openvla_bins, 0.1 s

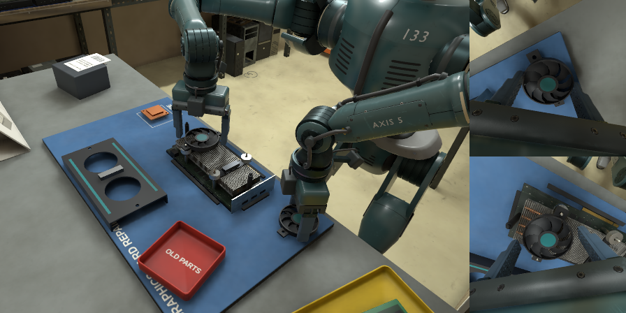R -75 -48 795, -5 78 63, 98 16 -13, 94. L 125 120 685, -4 78 63, 4 63 -78, 76. Base. Camera 544, 5 -78 -63

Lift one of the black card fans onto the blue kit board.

128 128 128 128 128 128 217 128 128 128 128 128 128 153 128 128 128
